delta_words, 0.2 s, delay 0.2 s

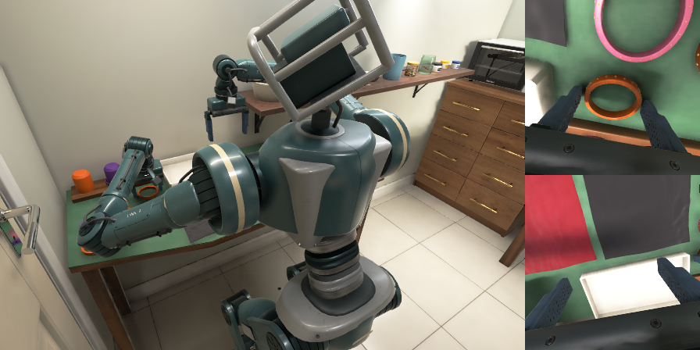R -104 408 864, 0 100 0, -87 0 -49, 110. L -393 616 824, -15 96 25, -86 0 -51, 76. Base. Camera 1374, 1 55 84, 100 -2 0

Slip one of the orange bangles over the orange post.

L right 0 close 11 B500500500
